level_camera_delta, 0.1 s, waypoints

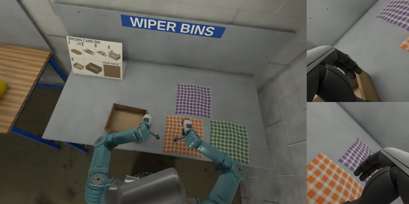R 248 1030 320, 1 100 9, 13 -9 99, 56, tips 15 12 125, 21 82 125, 4 82 125. L 10 1030 351, 1 100 8, -12 8 -99, 57, tips 15 -11 124, 21 -82 126, 4 -83 125. Base. Camera 1978, 4 90 44, 100 -5 0

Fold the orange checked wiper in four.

R500500500500500500499t500500500i500500500m500500500 L500500500500500500499t500499500i500500500m500501500 B500427500
